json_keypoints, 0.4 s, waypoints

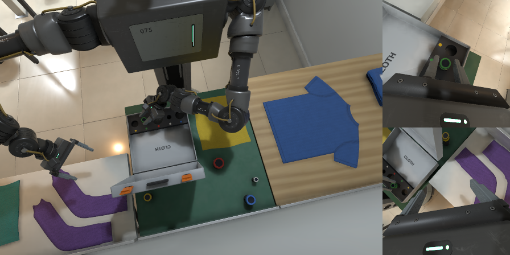R 415 -422 203, 29 41 -86, 82 -57 0, 110. L 221 -189 49, 19 -68 -70, -96 -26 0, 35. Base. Camera 601 -17 1008, -29 5 -96, 20 98 -1
{"right": {"points": [380.6, -471.8, 307.1, 361.9, -385.4, 203.2, 468.7, -459.4, 203.6]}, "left": {"points": [198.5, -106.5, 133.9, 194.4, -196.0, 49.4, 247.9, -181.3, 49.5]}, "base": [0.0, 0.0, 0.000]}

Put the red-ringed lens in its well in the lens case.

{"right": {"points": [380.3, -471.8, 307.2, 361.6, -385.5, 203.1, 468.5, -459.5, 203.7]}, "left": {"points": [223.2, -80.9, 154.1, 200.0, -175.8, 69.6, 292.0, -150.5, 69.8]}, "base": [0.1, 0.0, 0.000]}
